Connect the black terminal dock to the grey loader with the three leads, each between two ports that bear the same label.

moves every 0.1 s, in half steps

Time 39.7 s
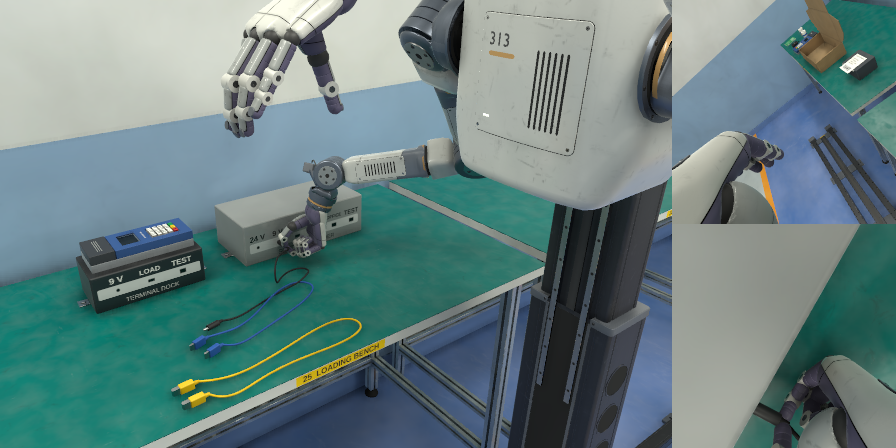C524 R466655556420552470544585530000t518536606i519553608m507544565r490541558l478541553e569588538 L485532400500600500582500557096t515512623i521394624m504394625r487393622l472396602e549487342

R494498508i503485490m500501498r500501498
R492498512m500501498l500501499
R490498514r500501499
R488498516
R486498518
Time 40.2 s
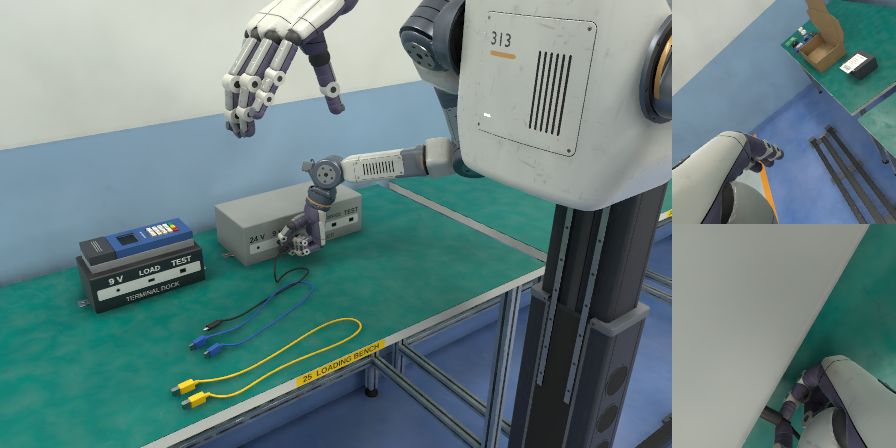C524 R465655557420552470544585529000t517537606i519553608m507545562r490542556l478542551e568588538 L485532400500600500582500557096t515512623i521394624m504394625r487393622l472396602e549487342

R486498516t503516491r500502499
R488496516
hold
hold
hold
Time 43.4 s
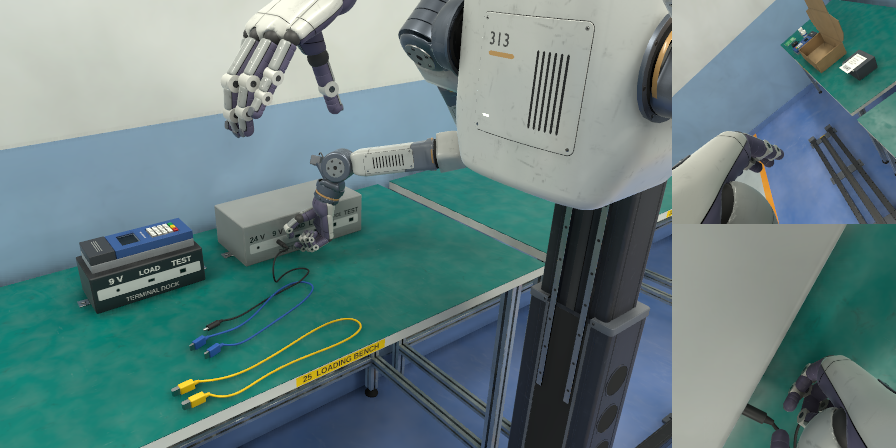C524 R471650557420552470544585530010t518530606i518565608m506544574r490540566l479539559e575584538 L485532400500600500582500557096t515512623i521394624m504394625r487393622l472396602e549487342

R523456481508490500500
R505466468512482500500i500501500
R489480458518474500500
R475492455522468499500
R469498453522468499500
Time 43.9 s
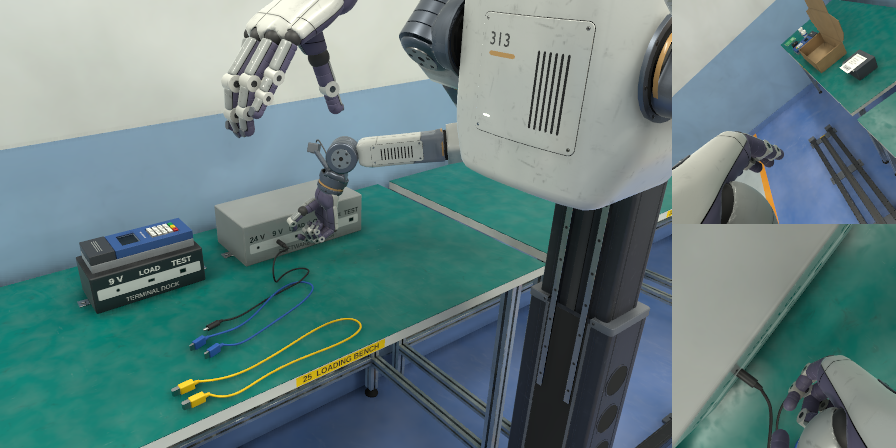C524 R472643549426557463538580547010t518530606i518566608m506544574r490540566l479539559e578581540 L485532400500600500582500557096t515512623i521394624m504394625r487393622l472396602e549487342

R467498453522468499500e473502519
R467496453524466497500
R469496453524466497500
R469498451522466499500
R469498451522468499500
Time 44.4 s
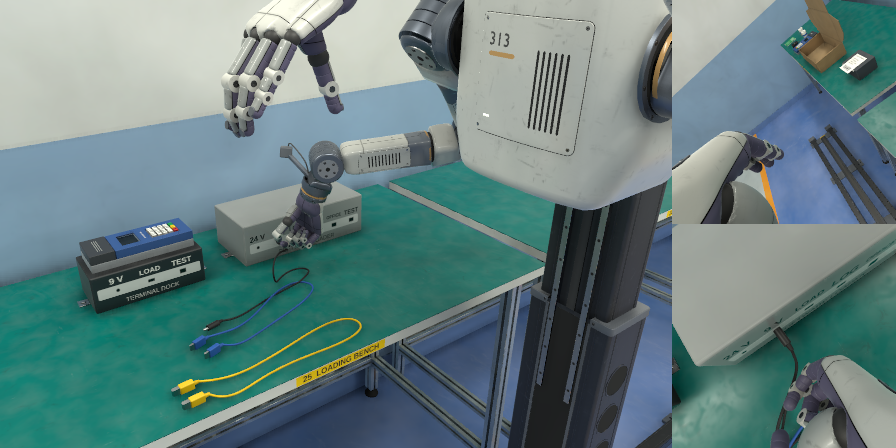C524 R464643536439566456521567571010t518530606i518566608m506544574r490540566l479539559e570582544 L485532400500600500582500557096t515512623i521394624m504394625r487393622l472396602e549487342

R467498451524466499500
R467498451524466497500
R469498451524468497500e450504517
R469498451524468499500
R469498451524466499500
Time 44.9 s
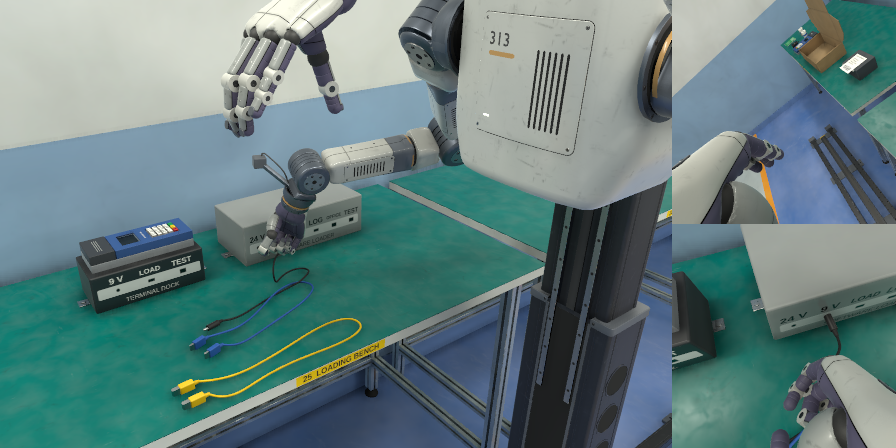C524 R457643525452575455501551586010t518530606i518566608m506544574r490540566l479539559e559584547 L485532400500600500582500557096t515512623i521394624m504394625r487393622l472396602e549487342

R469498451522466497500
R469496451522468497500
R467498451522468499500e438502510
R469500451522466499500
R473506455524466497500
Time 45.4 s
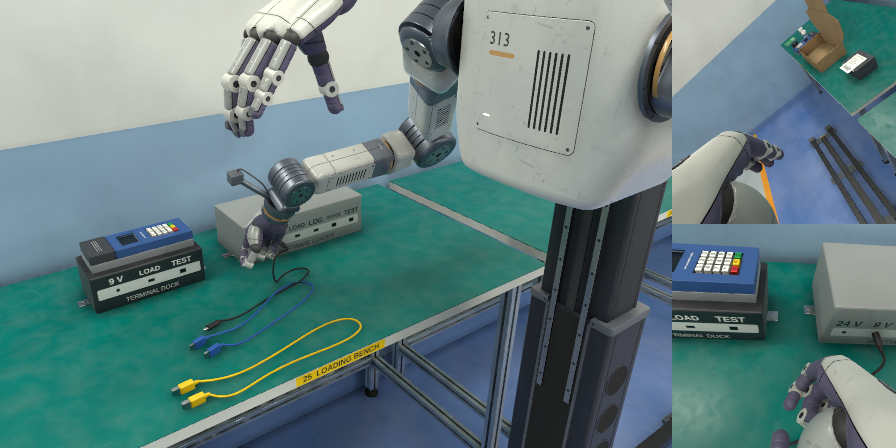C524 R449642511467586460471531591010t518530606i518566608m506544574r490540566l479539559e543586549 L485532400500600500582500557096t515512623i521394624m504394625r487393622l472396602e549487342

R475514459524468497500
R477522463524468499500
R479528467522466499500
R481532469522466497500
R481532469524466497500e452500493
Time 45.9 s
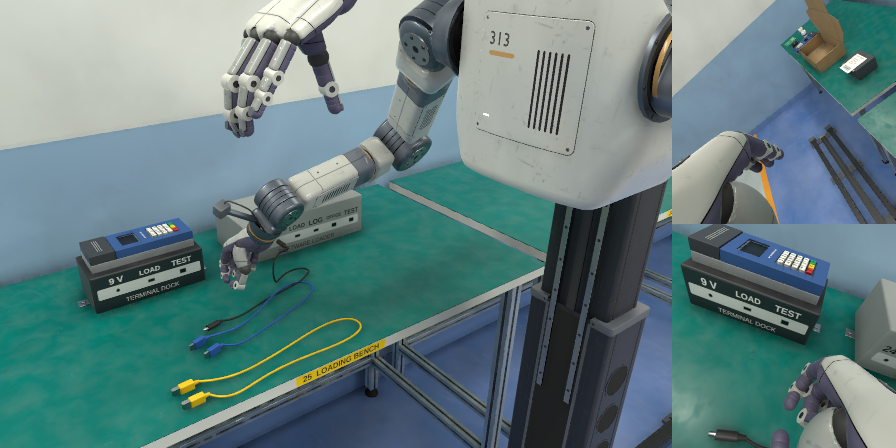C524 R444649502479594471446513583010t518530606i518566608m506544574r490540566l479539559e531587548 L485532400500600500582500557096t515512623i521394624m504394625r487393622l472396602e549487342

R481530469522468499500
R481528471520470499500
R485524476518474500500
R490516482514482500500
R496510490508490500500
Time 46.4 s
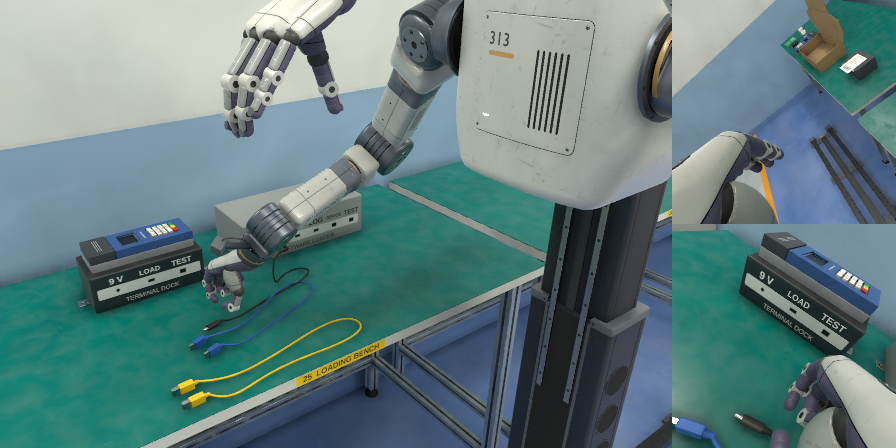C524 R440655496486598484427501569010t518530606i518566608m506544574r490540566l479539559e522588544 L485532400500600500582500557096t515512623i521394624m504394625r487393622l472396602e549487342

hold
hold
hold
R494512494
R490524488
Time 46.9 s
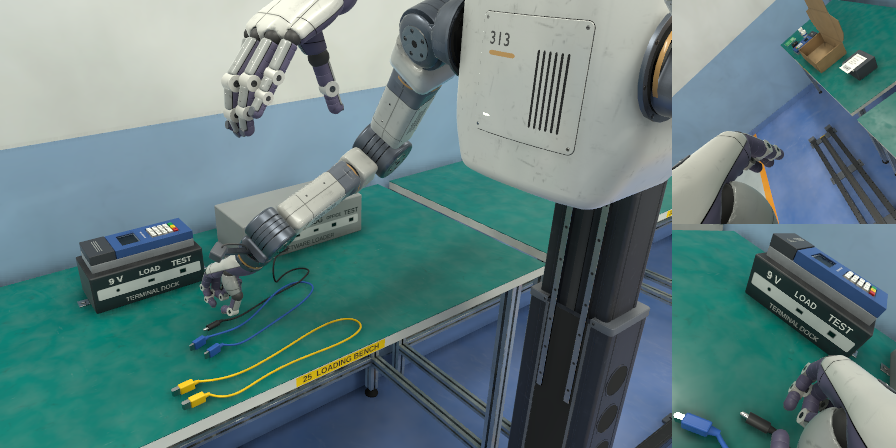C524 R439657495486598485426500567010t518530606i518566608m506544574r490540566l479539559e521589543 L485532400500600500582500557096t515512623i521394624m504394625r487393622l472396602e549487342

R490536486
R492538490
R496530496
R498518500
R500508500
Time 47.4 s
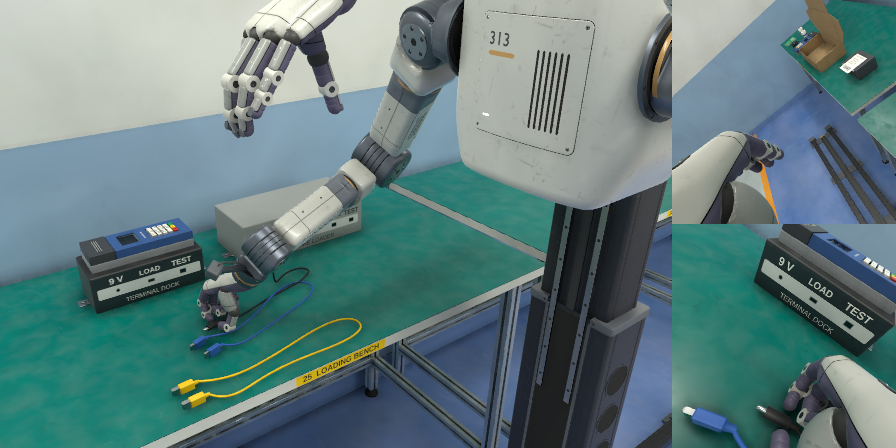C524 R437665493486598485426500567010t518530606i518566608m506544574r490540566l479539559e521592538 L485532400500600500582500557096t515512623i521394624m504394625r487393622l472396602e549487342

hold
hold
Rt500505501i500495500
hold
Rt500504500i501495500
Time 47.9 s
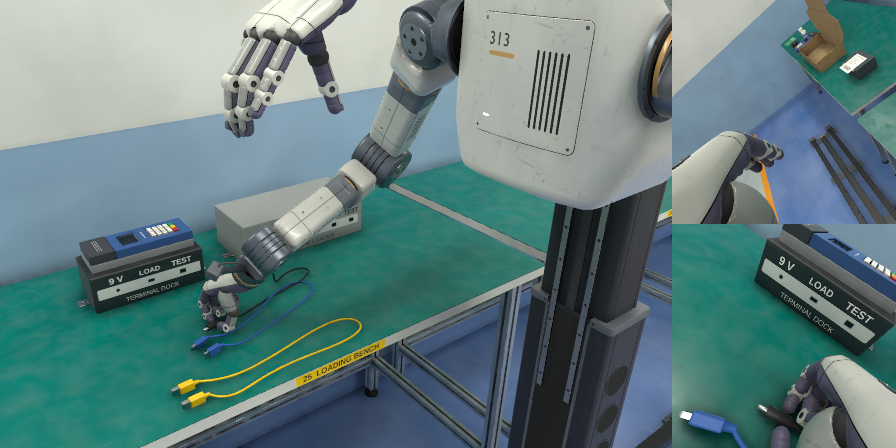C524 R437665493486598485426500567004t518533607i518562608m506544574r490540566l479539559e521592538 L485532400500600500582500557096t515512623i521394624m504394625r487393622l472396602e549487342

Ri501494500
Ri501494500
Rt500501500i500494500
Rt500500499i500498498
Rt500504498i501495497m500500498r500500498l500500499
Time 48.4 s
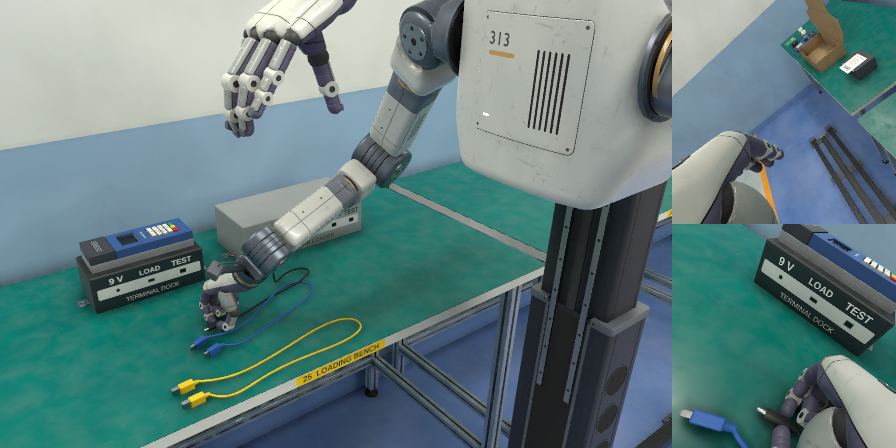C524 R437665493486598485426500567002t518533607i518557608m506544574r490540566l479539559e521592538 L485532400500600500582500557096t515512623i521394624m504394625r487393622l472396602e549487342

Rt500507497i501493496m500500497r500500497l500500497
Ri501493497m500500497
Rm500500497r500500497l501500498
R500498500m500500497r500500497l501501498e494496504
R500496500m500500497l501501498
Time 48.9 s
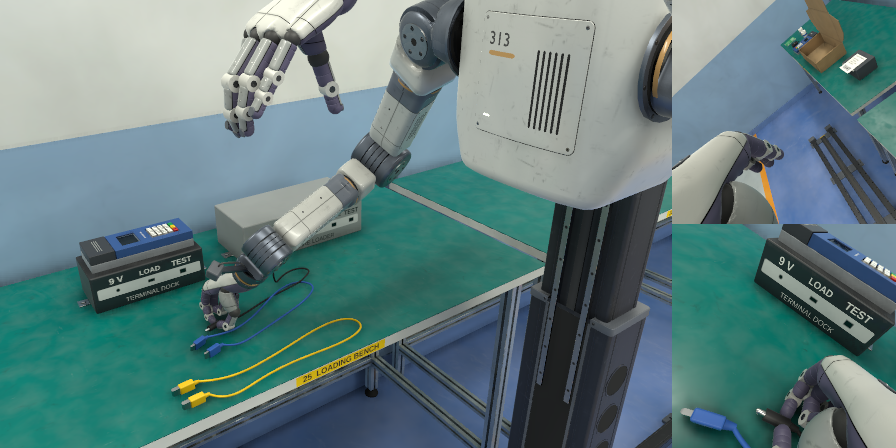C524 R437664493486598485426500567000t517534606i519556608m506544569r490540561l479540555e520592539 L485532400500600500582500557096t515512623i521394624m504394625r487393622l472396602e549487342

R500488500t501507497i501493497m500500497r500500497l500500498
R500482500m500500497l500500498
R500474502m500500497r500501497l500500498
R500470500
R500472500m500501497r500501498l500501498
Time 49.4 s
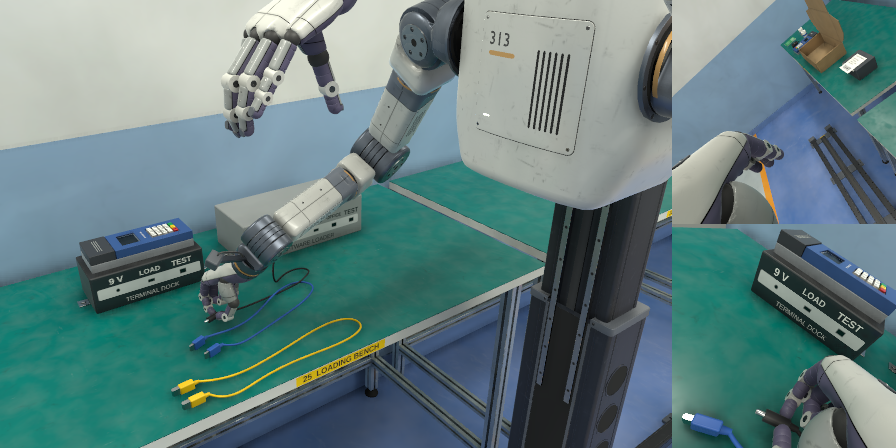C524 R437659493486598485426500568000t517534607i519555608m506544565r490540558l479540553e520591541 L485532400500600500582500557096t515512623i521394624m504394625r487393622l472396602e549487342

R500480500
R500490500
R500496500r500501499
hold
hold
R496498502496504500500t501511494i502490493m500500501r499501500
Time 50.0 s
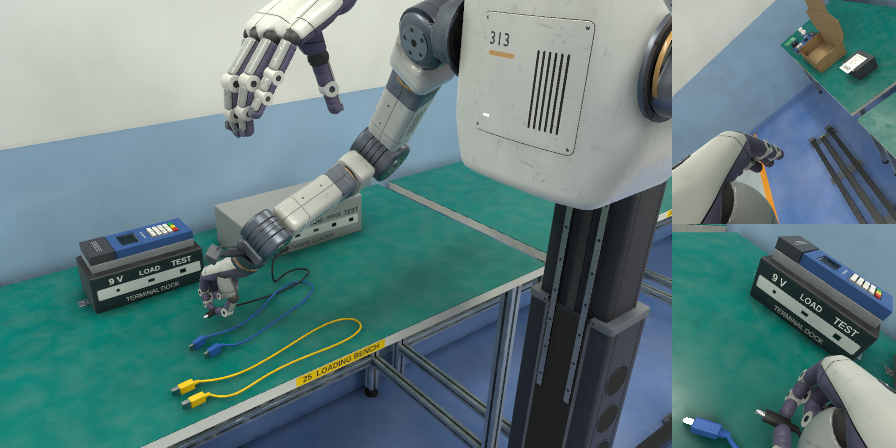C524 R437657493486598485426500567001t517534607i519555608m506545563r490542556l478541551e520590542 L485532400500600500582500557096t515512623i521394624m504394625r487393622l472396602e549487342

R492494502492510500500t502516491i503485490
R488488504488518500500
R484482506484524500500t502516491m500500499r500501500
R480478507480530501500e500506492
R478476509478532501500
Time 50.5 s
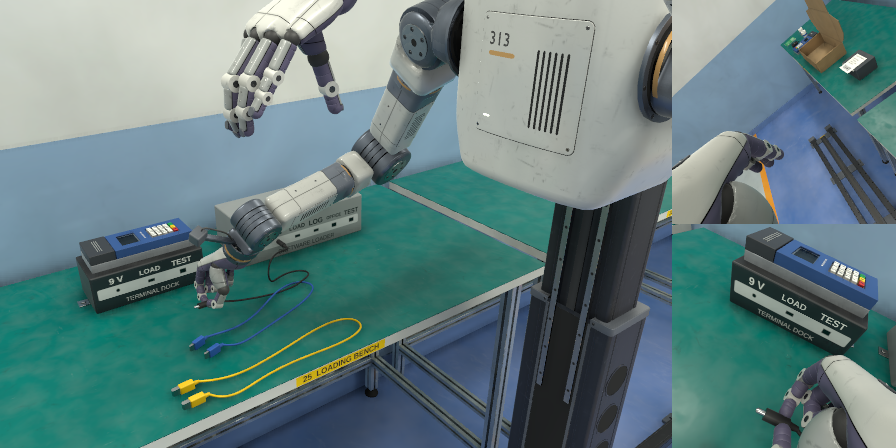C524 R434653494482595476439508579000t518535606i519555608m506545563r490543556l478541551e520591540 L485532400500600500582500557096t515512623i521394624m504394625r487393622l472396602e549487342

R476476509478532501500
R478476509478532501500
R478476507478532501500
R478476507478532503500
R478480507478534503500
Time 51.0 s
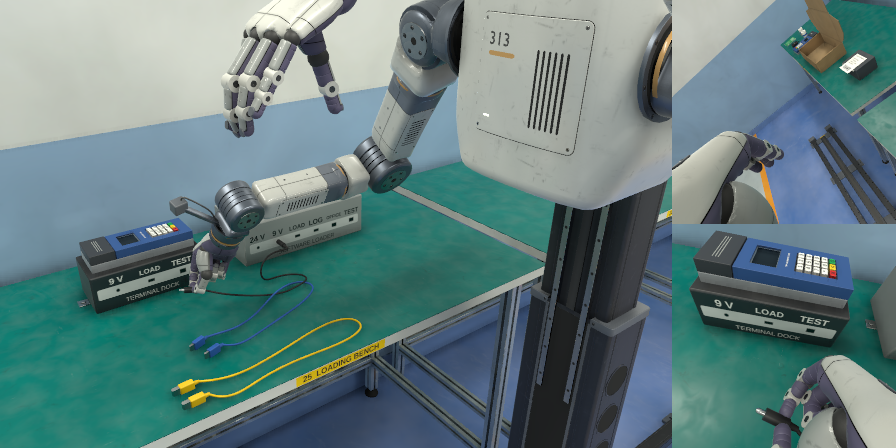C524 R427646496471588463466527590000t518535606i519555608m506545563r490543556l478541551e521594535 L485532400500600500582500557096t515512623i521394624m504394625r487393622l472396602e549487342

R478482507478534501500e493512480
R476486505478532501500
R470490503478532501500
R470496501478532501500
R468500499478532501500
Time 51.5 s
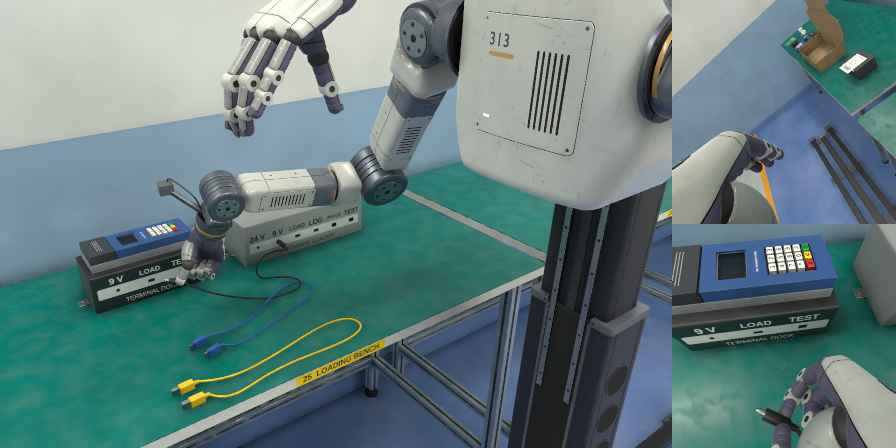C524 R420643496459580456492545589000t518535606i519555608m506545563r490543556l478541551e518598528 L485532400500600500582500557096t515512623i521394624m504394625r487393622l472396602e549487342

R468502497478532503500
R468502497478534503500
R468500497478534501500
R468500497478532501500
R468502497478532501500e479504467
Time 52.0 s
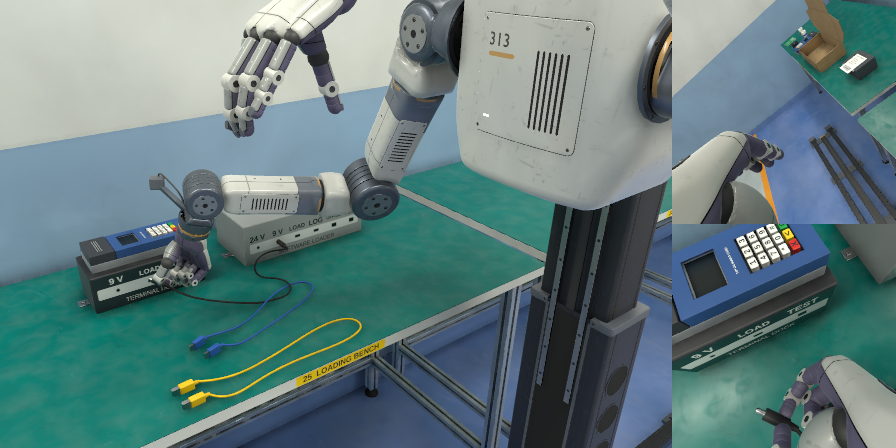C524 R411643495445570455516562577000t518535606i519555608m506545563r490543556l478541551e514601518 L485532400500600500582500557096t515512623i521394624m504394625r487393622l472396602e549487342

R470504497478534503500e479502469
R472504495478534503500
R474508491478532501500
R474510489478532501500
R478514487478532501500
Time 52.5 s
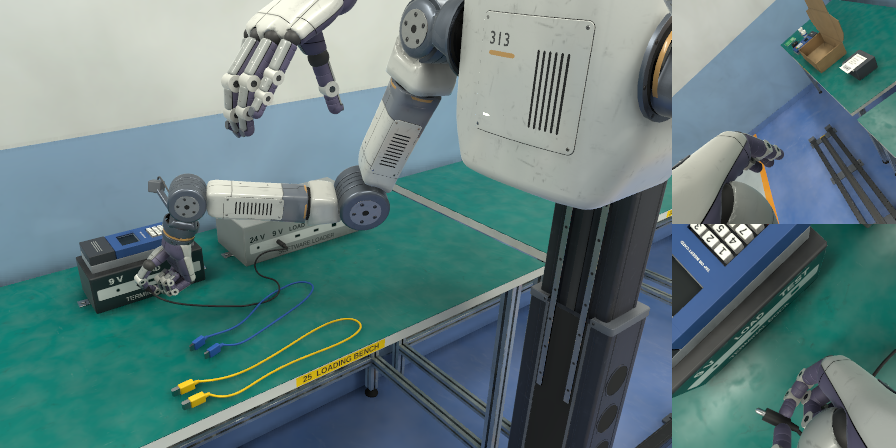C524 R404644494433562460534574558000t518535606i519555608m506545563r490543556l478541551e509602509 L485532400500600500582500557096t515512623i521394624m504394625r487393622l472396602e549487342

R480514487478532503500
R480514485478532503500
R478512485478532501500
R482512489482528500500
R486508490486520500500e491500460
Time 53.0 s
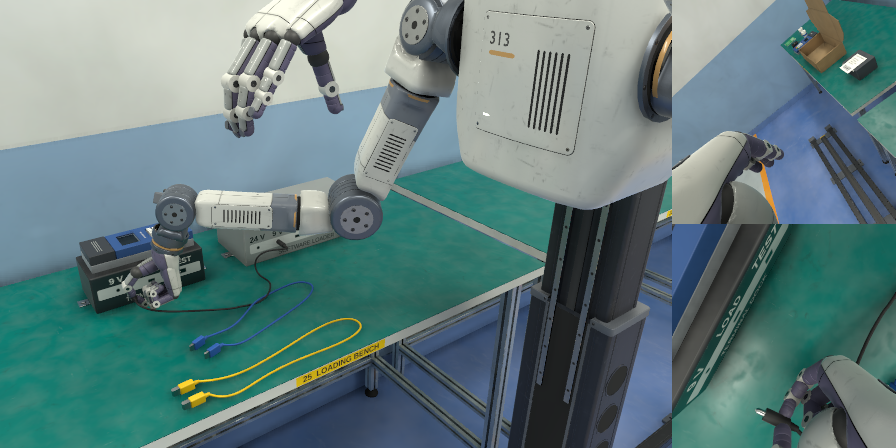C524 R398648491421554470546584530000t518535606i519555608m506545563r490543556l478541551e506602499 L485532400500600500582500557096t515512623i521394624m504394625r487393622l472396602e549487342

R492506494490514500500e495500464
R496502496e497500478
hold
R500500500
hold
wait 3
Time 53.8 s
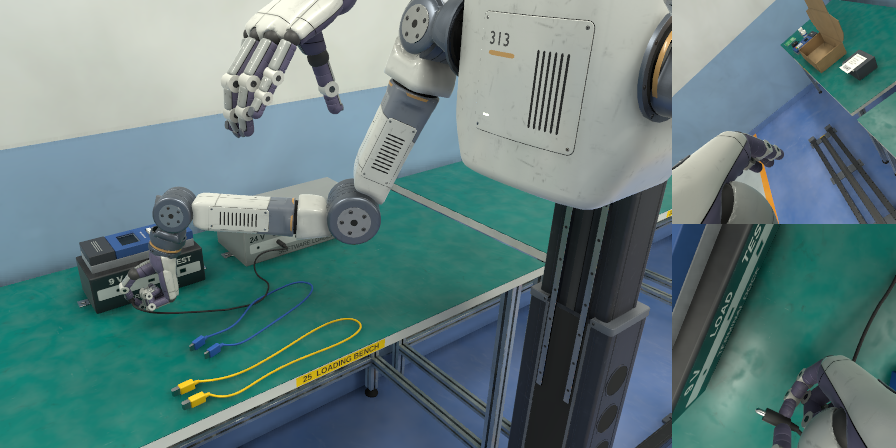C524 R397648490420553471547585525000t518535606i519555608m506545563r490543556l478541551e505602494 L485532400500600500582500557096t515512623i521394624m504394625r487393622l472396602e549487342

hold
hold
hold
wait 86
R492506510
R485512520
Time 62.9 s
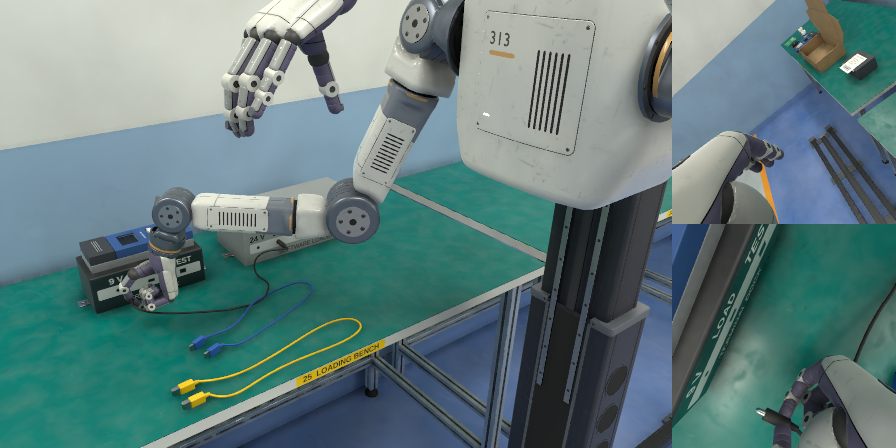C524 R396649491420553471547585525000t517535606i519555608m506545563r490543556l478541551e504602494 L485532400500600500582500557096t515512623i521394624m504394625r487393622l472396602e549487342

R475518535
R469522541500498500500
R471522541
R477518535
R483512524
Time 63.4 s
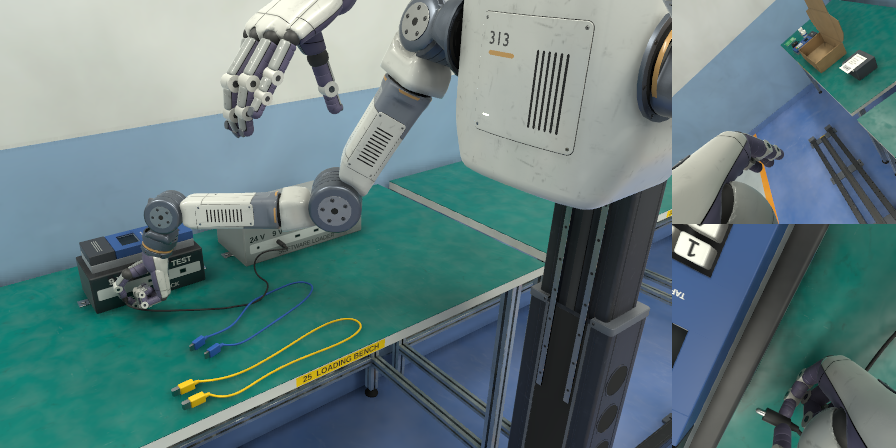C524 R389654500420553470547585526000t517535606i519555608m506545563r490543556l478541551e497598498 L485532400500600500582500557096t515512623i521394624m504394625r487393622l472396602e549487342

R489508518
R492502512
R494500508
R496500506
R496500506
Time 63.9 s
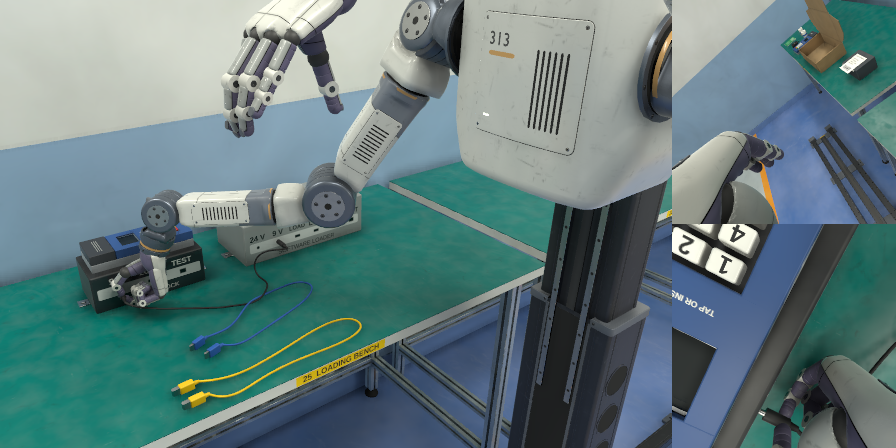C524 R387655503420553471547585526000t517535606i519555608m506545563r490543556l478541551e495597499 L485532400500600500582500557096t515512623i521394624m504394625r487393622l472396602e549487342

R496500504
R496500504
R496500506
R496500508
R494500508
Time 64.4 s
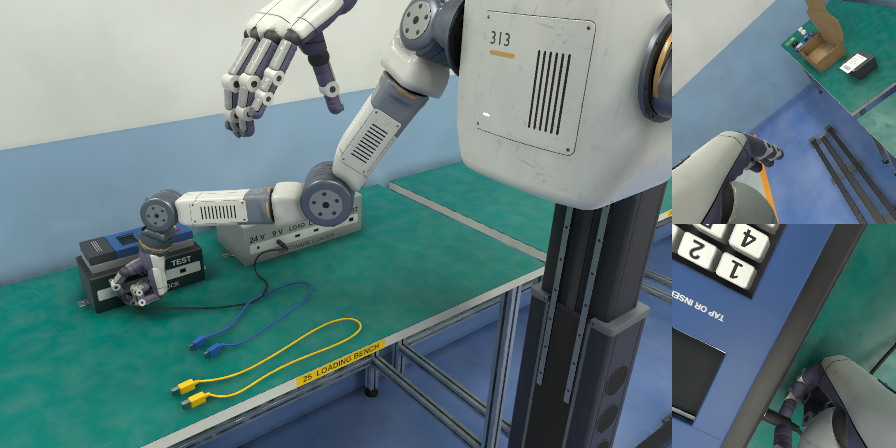C524 R387655504421553470547585526000t517535606i519555608m506545563r490543556l478541551e494596500 L485532400500600500582500557096t515512623i521394624m504394625r487393622l472396602e549487342

R494500508
R494498508
hold
hold
R494498508t503518489i503482487
R492498510t504521487i504480485
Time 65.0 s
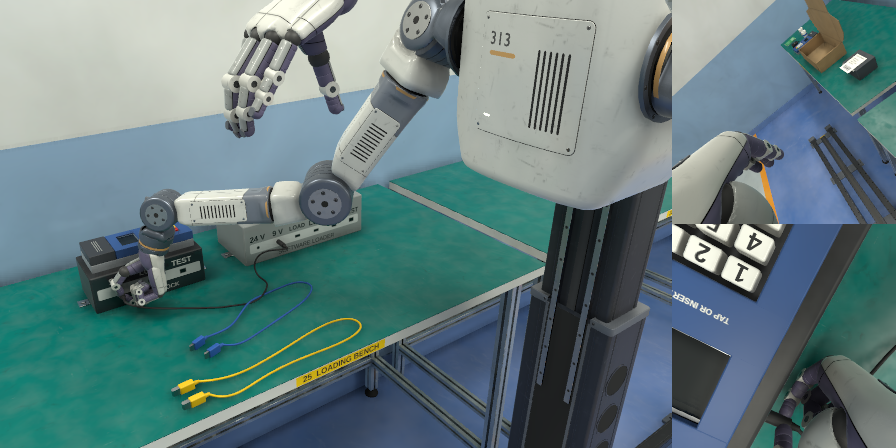C524 R387655504421553470547584526000t516535606i519555608m506545563r490543556l478541551e493596500 L485532400500600500582500557096t515512623i521394624m504394625r487393622l472396602e549487342

R490498512
R488496514
R486496516
R486496518
R486498516
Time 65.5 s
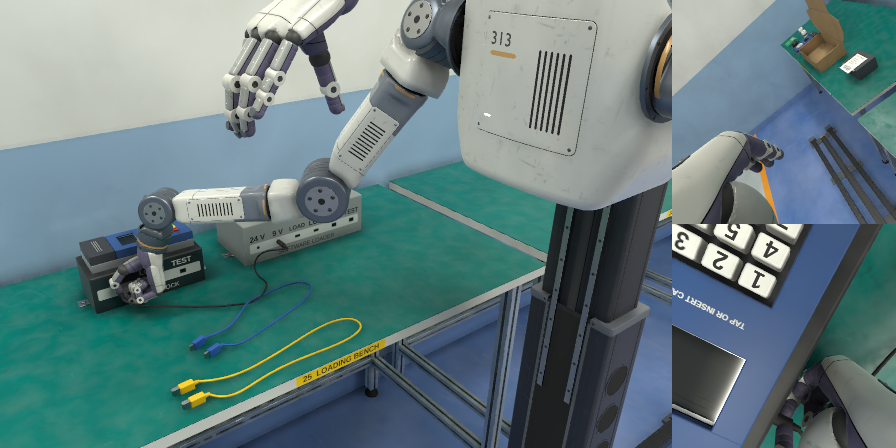C524 R385655506421553470547584526000t516536606i519556608m506545563r490543556l478541551e492595501 L485532400500600500582500557096t515512623i521394624m504394625r487393622l472396602e549487342

R488496516
hold
hold
hold
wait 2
R492498510
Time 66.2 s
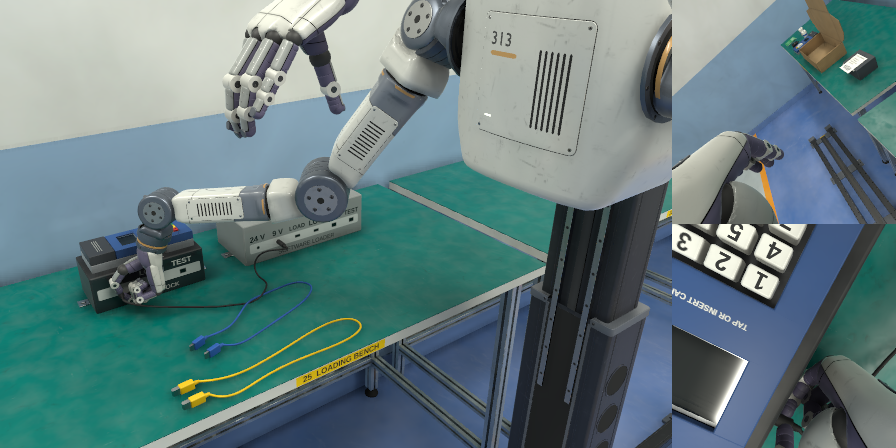C524 R385655506421553470547584526000t515536606i519556609m506545563r490543556l478541551e491594501 L486532400500600500582500557096t515512623i521394624m504394625r487393622l472396602e549487342

R496498506
R500500500
R504500496
hold
R504500498
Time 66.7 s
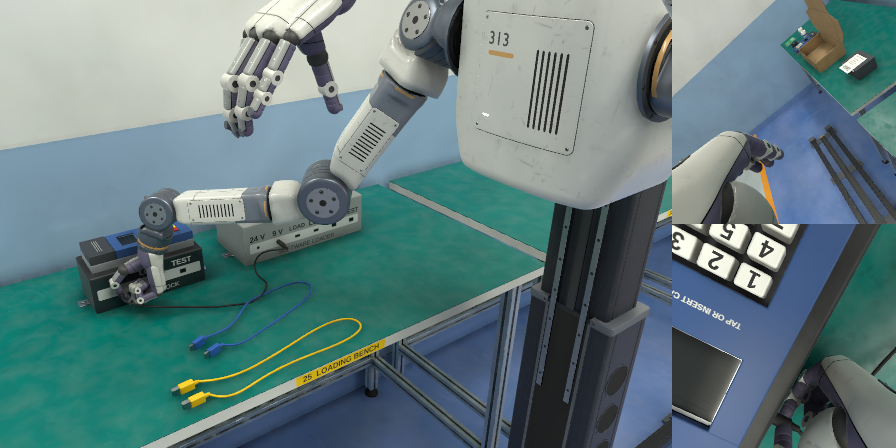C524 R386655505420553471547585526000t517536606i519555608m506545562r490543556l478541551e493595500 L485532400500600500583500556096t515512623i521394624m504394625r487393622l472396602e549487342

hold
hold
Rt502511494i502489493
Rt499500500i500499500
Rt500498500i499502500
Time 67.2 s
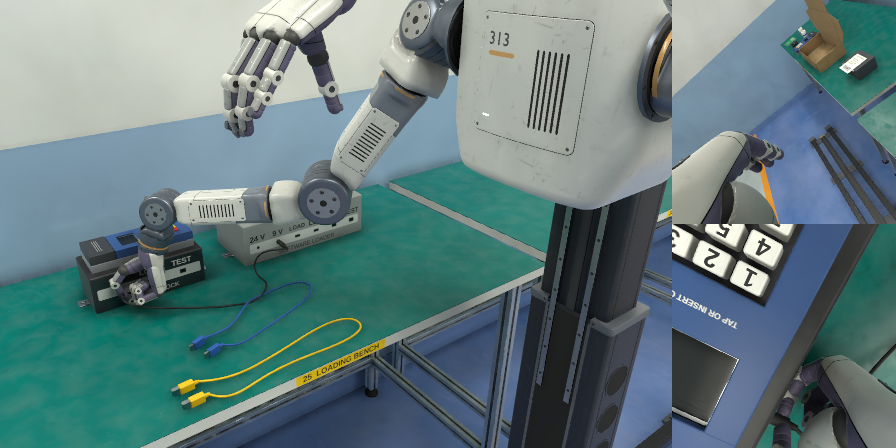C524 R386655505421553471547584526000t518535607i521556609m506545562r490543556l478541551e493596500 L485532400500600500582500557096t515512623i521394624m504394625r487393622l472396602e549487342

Rt499496500i497504499
Rt500492500i498509499m500499503r500499502l500499501
Rt500493500i498509499m500499507r500498504l501497503
Rt500498500i499505500m500499509r500499503l500498505
Rr500497504
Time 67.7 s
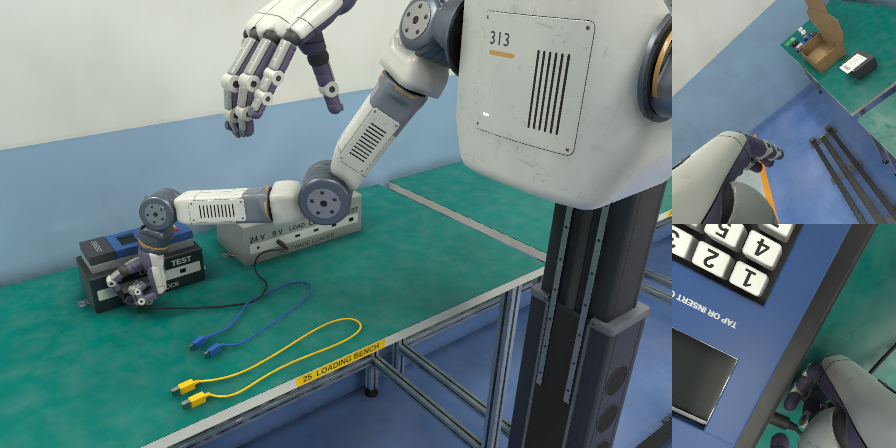C524 R386655505420553471547585526012t517527607i517566608m506543569r490541560l479539554e493596500 L485532400500600500582500557096t515512623i521394624m504394625r487393622l472396602e549487342

Ri500499500m500500505r500499505l500500502
R504498502l501500502
R508494504r500501504
R514490506r500500502l501500502
R522482505l500500502
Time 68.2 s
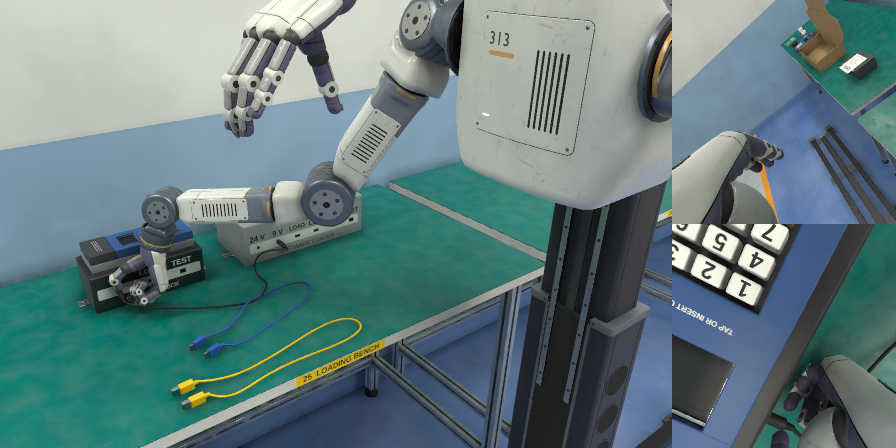C524 R388654506420553471547585526010t517529607i517565608m506543574r490540566l479539558e495597501 L485532400500600500582500557096t515512623i521394624m504394625r487393622l472396602e549487342

R528474505
R532464501e536518513
R532460497
R528462493
R518472494
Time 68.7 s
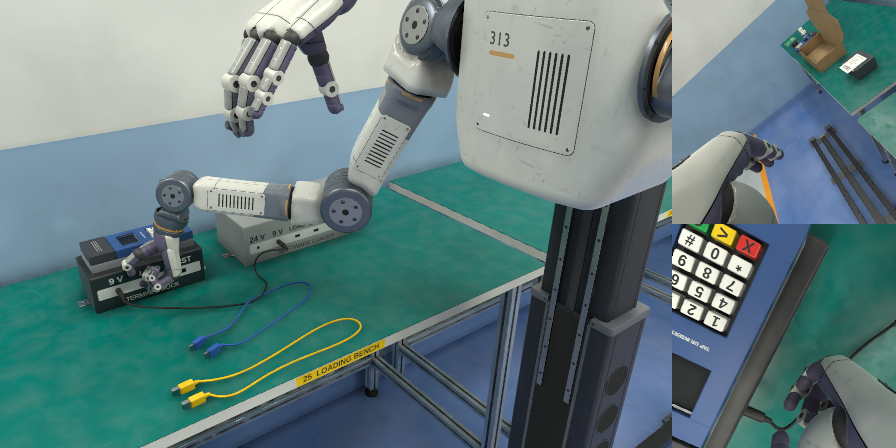C524 R395645506420553471547585526010t517529607i517565608m506543574r490540566l478539559e503601503 L485532400500600500582500557096t515512623i521394624m504394625r487393622l472396602e549487342

R510484494
hold
hold
hold
R500498500
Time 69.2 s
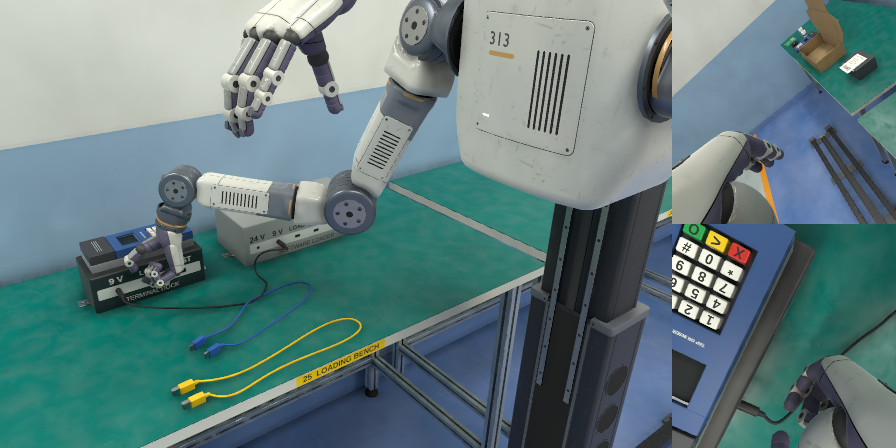C524 R397643505420553471547585526010t517529607i517565608m506543574r490540566l478539559e504601502 L485532400500600500582500557096t515512623i521394624m504394625r487393622l472396602e549487342

hold
hold
Rt501498504i500504506m500500505
Rt501487514i498516515m499504522
Rt500472517i502530516m498525542
Rt499467512i505532509m499549543
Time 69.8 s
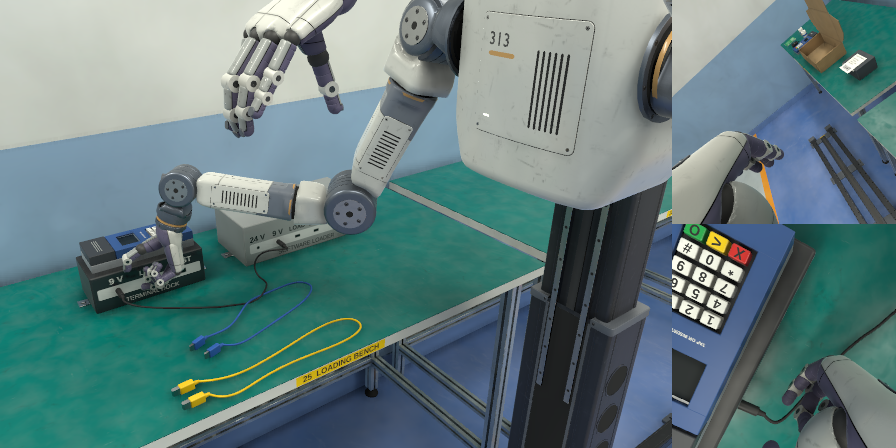C524 R397643505420553471547585526034t518516620i516583623m505548598r490540566l478539559e504601502 L485532400500600500582500557096t515512623i521394624m504394625r487393622l472396602e549487342

Rt499472503i507522501m501557527
Rt498485499i505510499m502536508
Ri503504499m501519501
hold
hold
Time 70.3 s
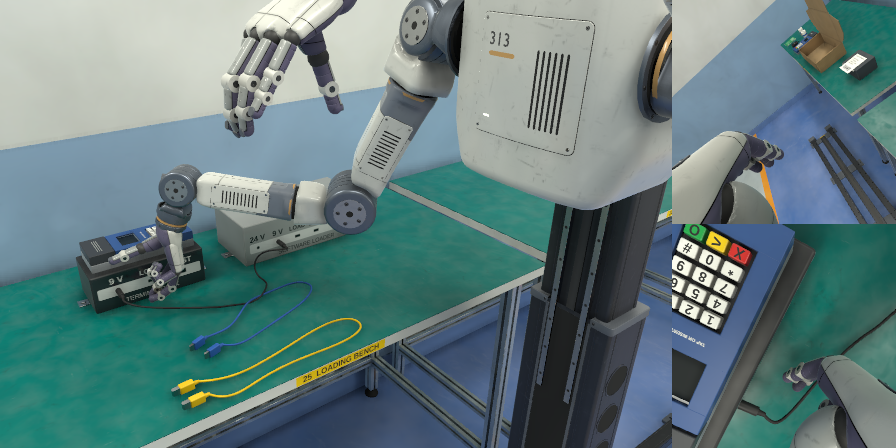C524 R397643505420553471547585526096t516488623i524606624m506605626r490540566l478539559e504601502 L485532400500600500582500557096t515512623i521394624m504394625r487393622l472396602e549487342

R502500498504496502500t499505501i500492501m500493500
R508498496508490502500t499511501i500485501m500488500
R516498492512482500500t500515501i500486501m500489500
R522496489518476500500t500512500i500489500m500489500
R524496487522472501500t500511500i500488500m500488500
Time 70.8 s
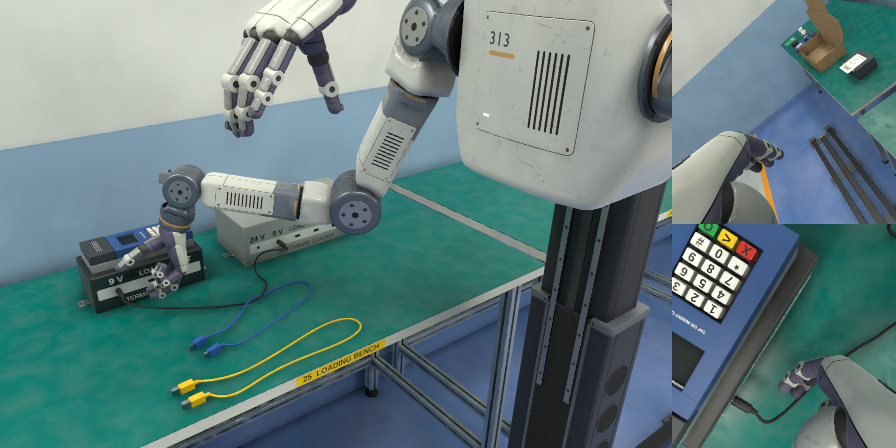C524 R399642503424555466543582538073t515503625i524590626m506593626r490540566l478539559e507602504 L485532400500600500582500557096t515512623i521394624m504394625r487393622l472396602e549487342

R526496483524470501500t500512500i500489500m500488500
R528496483524468501500t500513500i500489500m500488500
R528496483524468501500t500511500i500488500m500488500
R528496483526468501500t500509500i500488500m500488500
R528496483526468499500t500509500i500494500m500489500e519498531
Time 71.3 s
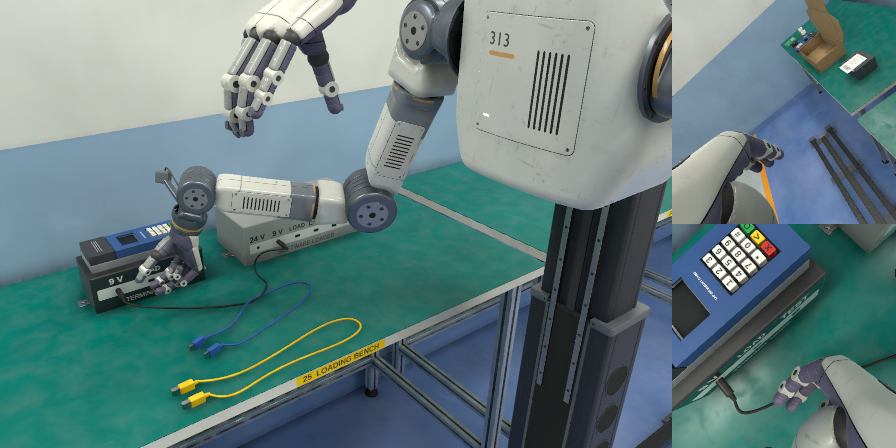C524 R407641499433563459527571565037t515520625i524571626m506573626r490540566l478539559e514603509 L485532400500600500582500557096t515512623i521394624m504394625r487393622l472396602e549487342

R528494485524468499500t500505500i500496500m500494500
R526494485524468501500t500504500m500497500
R528496483524468501500t500502499i500497499m500497499
R527496481524468501500t501511497i499493498m500494497r500501498l501501499
R527494481524470501500t500502500i500499500m501500500r500501500l500500501
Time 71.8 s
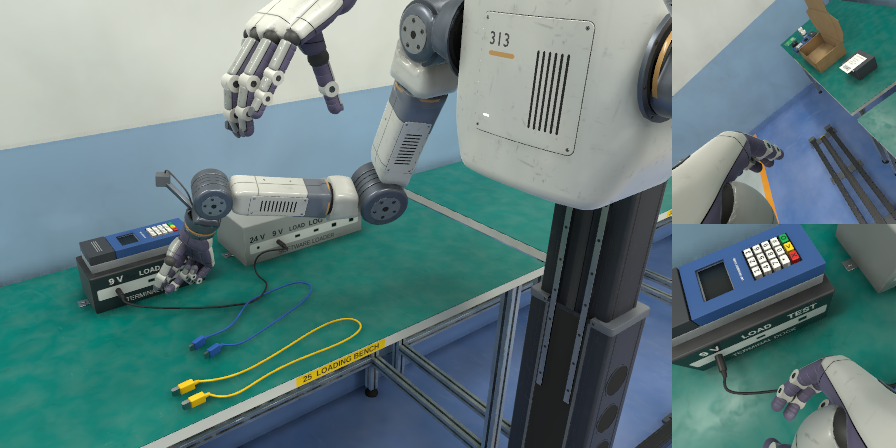C524 R414640494445572457505554584021t515528624i524565625m506564625r490540565l479539559e518603517 L485532400500600500582500557096t515512623i521394624m504394625r487393622l472396602e549487342

R527496481526468501500i500502501r500500501l500500501
R528496483524468499500e509490534
R526496483524468499500m500501500e507488534
R525496481524468501500e507488530
R525494481524468501500e507488528
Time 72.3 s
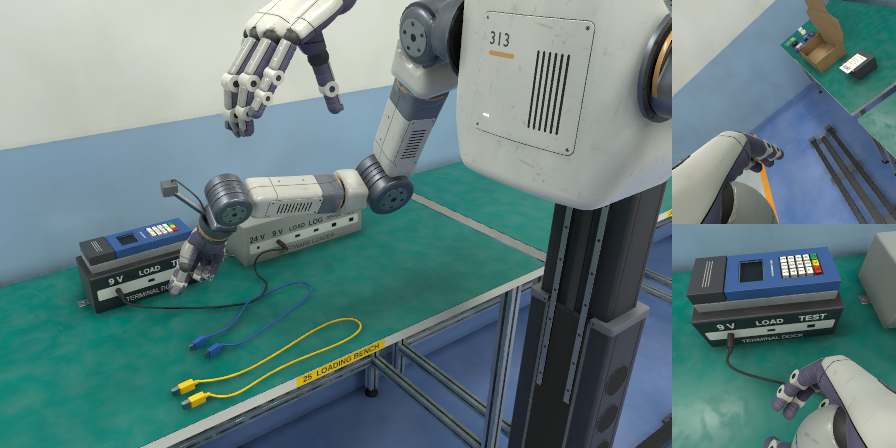C524 R422640490456581460480534592023t515528624i524566626m507566625r490540566l478539560e521600524 L485532400500600500582500557096t515512623i521394624m504394625r487393622l472396602e549487342

R527496481524468501500e505488528
R526498483524470501500e503488526
R524506483524468499500
R520510485526468499500
R516516488524468501500
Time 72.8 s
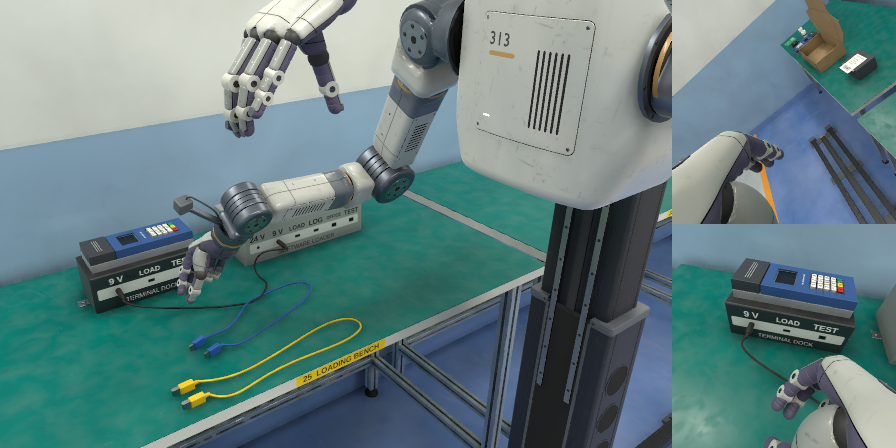C524 R428640486466588467457516589024t515528624i524566626m507566625r490540566l478539560e521597531 L485532400500600500582500557096t515512623i521394624m504394625r487393622l472396602e549487342

R514520490524468501500
R514522490524468501500
R514522488524468501500
R514522488524470501500e489486518
R514522490524470501500
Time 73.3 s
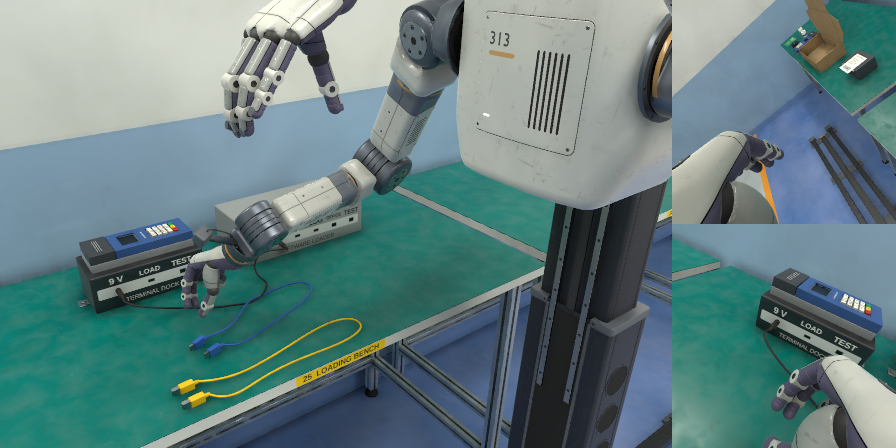C524 R432645483472594478433497574024t515528624i524566626m507566625r490540566l478539560e520594535 L485532400500600500582500557096t515512623i521394624m504394625r487393622l472396602e549487342

R514520490524470501500
R514518492522472499500
R510514494516480500500
R506510496510486500500
hold
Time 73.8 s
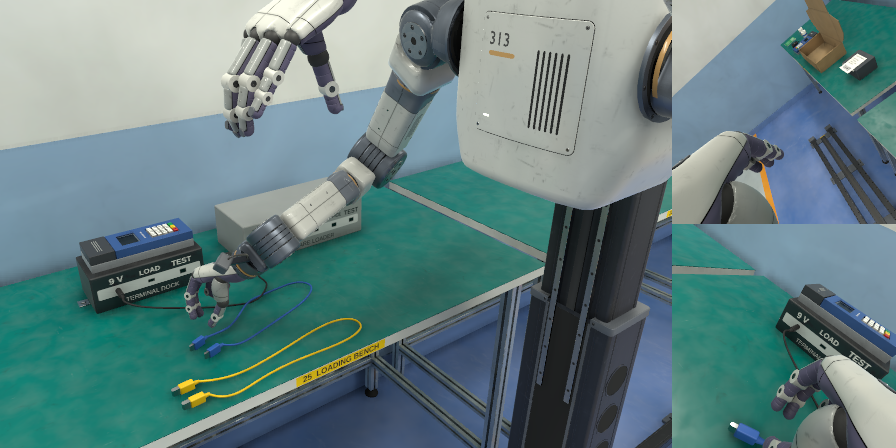C524 R435650482476596490418485555024t515528624i524566626m507566625r490540566l478539560e518592538 L485532400500600500582500557096t515512623i521394624m504394625r487393622l472396602e549487342

hold
R500500498500500500500
hold
hold
R496512494498500498500
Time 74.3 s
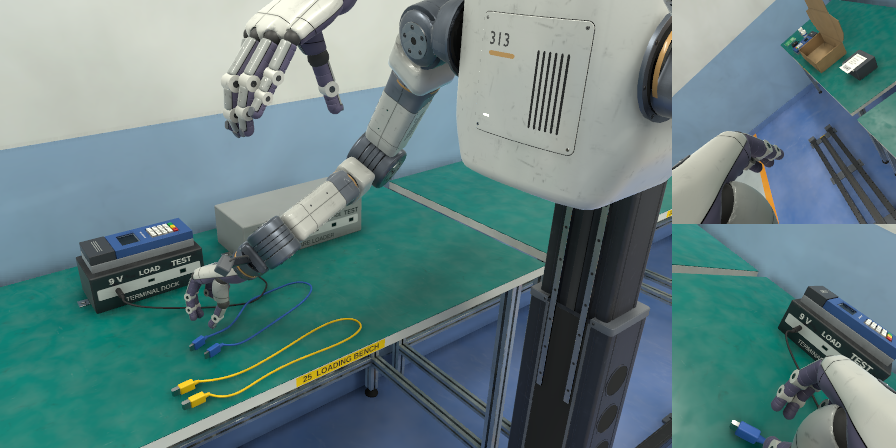C524 R435650481476597491417484554024t515528624i524566626m507566625r490540566l478539560e518592538 L485532400500600500582500557096t515512623i521394624m504394625r487393622l472396602e549487342

R492526490498500496500
R492536488498500496500
R492538490498500496500
R496532494
R498518498
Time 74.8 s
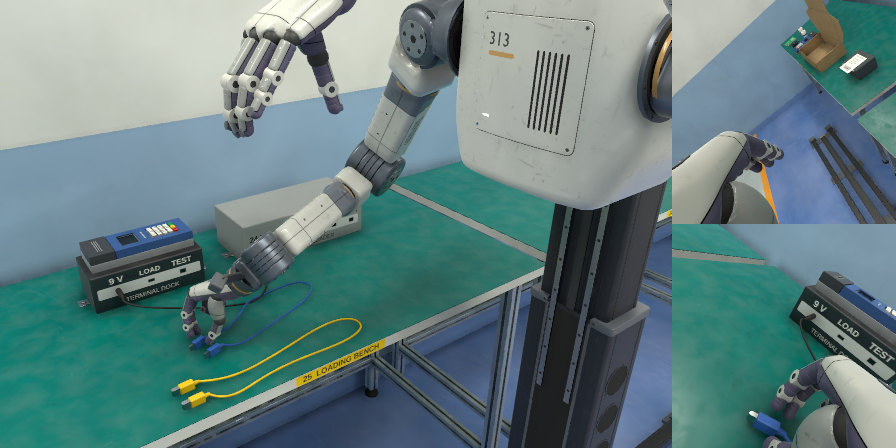C524 R434658479479597489417488554024t515528624i524566626m507566625r490540566l478539560e517595533 L485532400500600500582500557096t515512623i521394624m504394625r487393622l472396602e549487342

R502508500
hold
hold
Rt500505500i500494500m500495500
hold
